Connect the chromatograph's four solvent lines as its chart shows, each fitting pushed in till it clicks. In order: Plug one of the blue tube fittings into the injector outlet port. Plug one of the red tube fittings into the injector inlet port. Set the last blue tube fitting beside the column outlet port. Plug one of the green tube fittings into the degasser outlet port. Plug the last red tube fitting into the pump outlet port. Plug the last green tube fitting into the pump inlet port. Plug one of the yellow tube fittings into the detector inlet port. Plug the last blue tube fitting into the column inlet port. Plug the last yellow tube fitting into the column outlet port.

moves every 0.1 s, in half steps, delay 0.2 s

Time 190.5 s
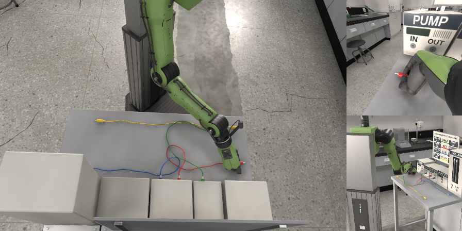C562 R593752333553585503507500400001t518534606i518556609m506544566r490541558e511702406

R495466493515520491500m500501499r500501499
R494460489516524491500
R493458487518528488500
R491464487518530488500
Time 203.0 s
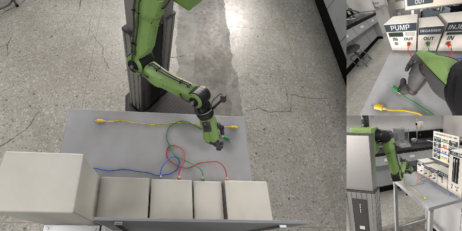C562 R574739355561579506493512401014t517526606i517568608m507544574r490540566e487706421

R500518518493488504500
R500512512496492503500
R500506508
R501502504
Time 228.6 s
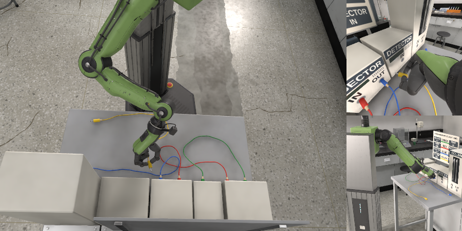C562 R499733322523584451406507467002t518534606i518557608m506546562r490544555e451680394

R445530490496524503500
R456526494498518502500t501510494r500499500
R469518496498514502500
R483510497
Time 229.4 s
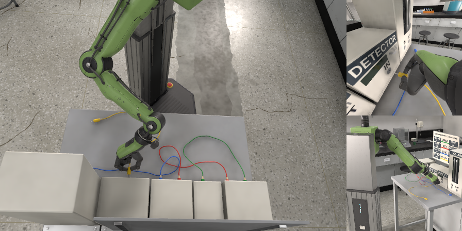C562 R482742319508583444400504491002t518534606i519557608m506546562r490543555e451680394

hold
hold
R501498494500502502500
R502496487
R503494485502504502500
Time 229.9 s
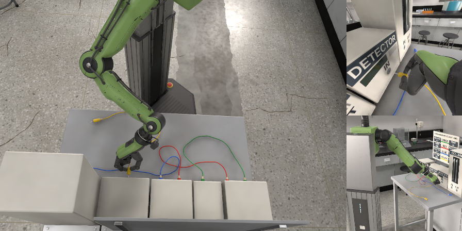C562 R482742319508583444400504492002t518534606i519557608m506546562r490543555e452680394

R503494485503504504500
R502496487
R500498488
R496504491
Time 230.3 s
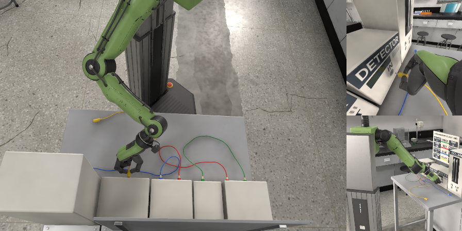C562 R482741316505584445400502495002t518534606i519557608m506546562r490543555e455682392

R496508489500502498500
R498506490500504498500
R500502492500504500500
hold
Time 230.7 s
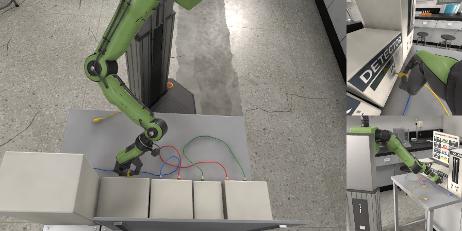C562 R481742313504584446400502496002t517534606i519557608m506546562r490543555e457682391

R500500498500502500500
Rt501509495i502488492
Rt502511494i503487491
Rt501513492i501485489
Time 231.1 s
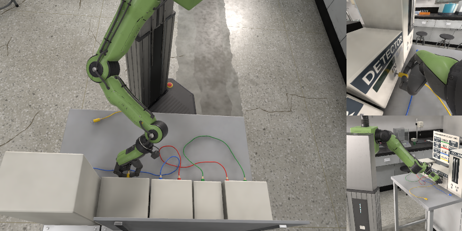C562 R481742313503584446400502497002t517534606i519557608m506546562r490543555e457683391

Rt503516490i499484489
Rt503515490i502484489
Rt502511493i502488493r500501500
R500498500i502489493
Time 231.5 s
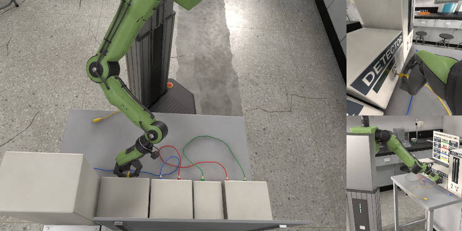C562 R481742312503584446400503498002t517534607i519557608m506546562r490543555e457683391

R501498494500506500500
R504498489500510500500t501513492i500488493
R506498487500510498500t502515490i500486491r500499500
R504500487500508498500t504518488i500484489
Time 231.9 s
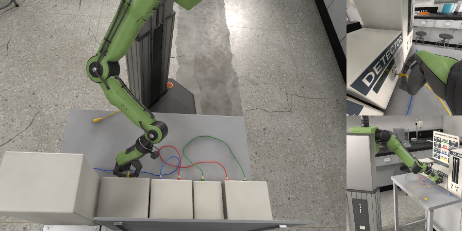C562 R481742312502584446400502499002t517534607i521556607m506546562r490544555e458683391

R502500489t505520486i500482488
R500500492500502500500t507523483i503480486
Rt506524482
Rt504520488i504483489
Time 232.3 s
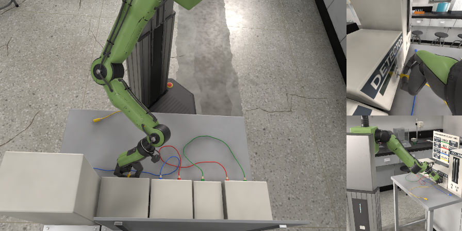C562 R482742311500584445400503505001t515534608i520554605m506546562r490543555e461684389

Rt500497504i499503505m500498506r500498505
Rt500501503i499501504m500498512r500497511
Rt501503500i500499501r500498509
Rt503515491i503488492m500500504r500500503
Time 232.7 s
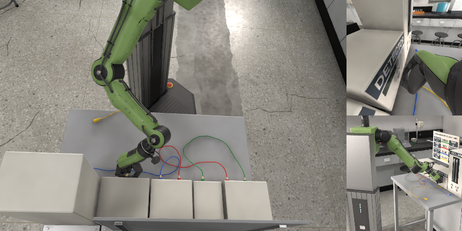C562 R482742310500584445400503505000t517540604i520549605m506545563r490542556e461684389

Rt504523483i505480484m500500497r500500497
R500500502t504523483i505480483m500500497r500500497
Rt503519487i504484487m500500497r500500497
Rt503514490i503488490m500500498r500500497
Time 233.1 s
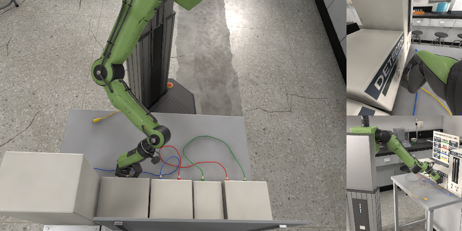C562 R482742310500584446400503505000t517541606i519550607m507543572r490540564e461684389

R502502512500502500500t502511492i502491493r500500499
R505506534500506500500t501500497i500503498m500500502r500500502
R506508550502508498500t500487500i498516501m500499504r500500505
R507508554502508498500t500483501i498519501r500500505
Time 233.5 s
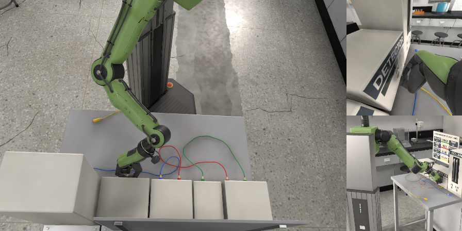C562 R482742311500584446400503506000t517541606i519550607m507544568r490540560e461684389

R505508544502508498500t500485503m500500502
R504508530t500493501m499501502
R503506516t500499500i500501500
R502504508500502500500
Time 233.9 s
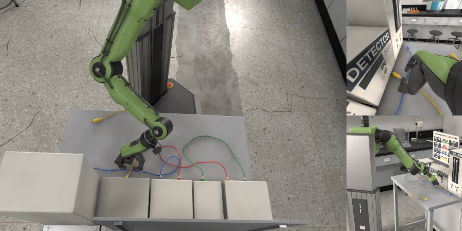C562 R483744321498584446401505512014t517526606i518568607m507543572r490540565e459686394

R501502504i500499500m500500501
hold
R500500500500500500500t500501500
Ri500499500
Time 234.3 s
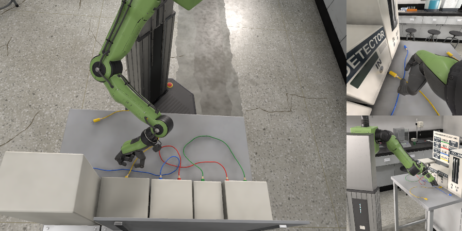C562 R483744323498584447401505513016t517525606i518569607m506543574r490540566e459686395

hold
R500500500500502500500
R502502498500508500500
R501504496502514500500
R503506493502516500500
R503508493502520500500
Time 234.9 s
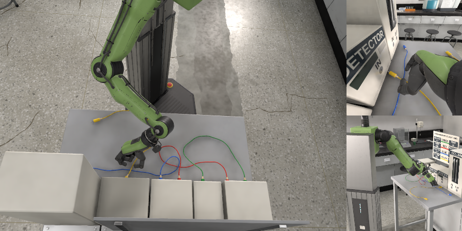C562 R483745323496585447402506517015t517526606i518568607m506543574r490540566e460687395

R505510493502522500500
R504510491504522499500
R504512487504518499500
R496514478502508500500
